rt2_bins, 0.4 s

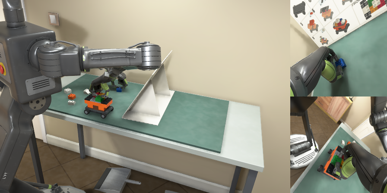R 340 -48 110, 0 1 -100, -41 91 0, 8, tips 18 31 106, 18 63 107, 7 45 63, -10 43 56, -22 42 51. L 600 98 26, 0 0 -100, -60 80 0, 8, tips 18 -31 106, 18 -63 107, 7 -45 63, -10 -43 56, -22 -41 51. Base. Camera -330 -966 693, 66 60 -45, 69 -73 4

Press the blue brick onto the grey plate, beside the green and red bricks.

0 129 127 136 128 128 127 222 127 118 132 126 137 130 128 128 128 128 128 128 128 128 128 118 124 150 128 129 125 255 127 130 129 128 126 129 128 128 128 128 128 128 128 128 128 128 128 128
